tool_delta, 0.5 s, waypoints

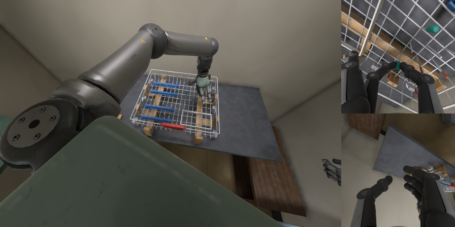R 614 467 62, -13 76 63, -91 16 -38, 25, tips 0 -22 145, 23 20 147, 0 21 146, -23 20 147. L 198 584 524, 10 99 -10, -33 13 94, 3, tips 0 12 144, 23 -90 139, 0 -10 147, -23 -91 139. Base. Camera 733, 0 85 53, 100 0 0

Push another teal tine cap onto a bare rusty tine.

R500500501500500500500t500500500i500501500m500500500r500500500 L500501506500500500497t500482491i500507504m500530483r500509505 B500500500
